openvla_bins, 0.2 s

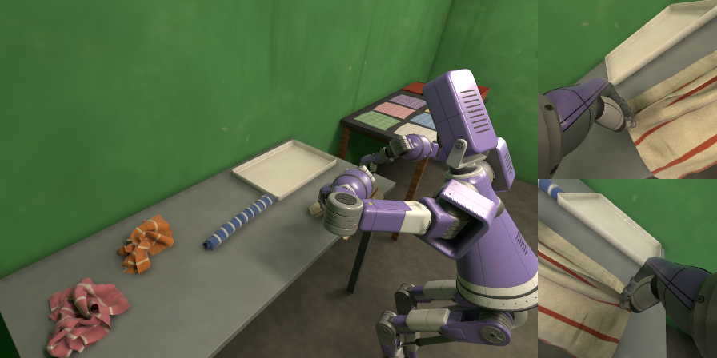R 440 -8 1457, -5 83 56, -76 -40 52, 0, tips 14 35 125, 21 49 125, 6 50 126, -13 47 121. L 238 108 1266, -6 82 57, 75 41 -52, 0, tips 17 -38 125, 21 -51 126, 8 -50 127, -13 -47 121. Base. Camera 1702, 5 -83 -56

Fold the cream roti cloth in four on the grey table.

130 114 118 127 129 127 0 128 128 128 128 128 128 128 128 128 128 128 128 129 114 118 126 128 128 0 128 128 128 128 128 128 128 128 128 128 128 128 128 128 128
